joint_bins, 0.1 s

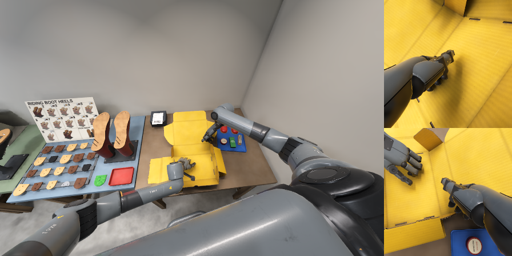R joints 24 48 -38 86 69 -78 -6, 478 -283 129, -58 -11 -81, 64 55 -54, 0, tips 67 95 80, 27 82 105, 6 85 111, -16 79 105. L joints 32 20 -89 80 6 -48 66, 406 -62 8, -12 9 -99, -84 52 15, 0, tips 67 -95 79, 27 -81 105, 6 -83 109, -16 -79 105. Torso joints 837. Base. Head -17 52. Camera 117 -20 805, 59 -19 -78, -30 -95 0

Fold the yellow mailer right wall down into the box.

127 125 126 124 126 132 126 0 128 128 128 128 128 128 128 128 128 128 128 128 128 128 128 128 128 128 128 0 128 128 128 128 128 128 128 128 128 128 128 128 128 128 128 128 128 128
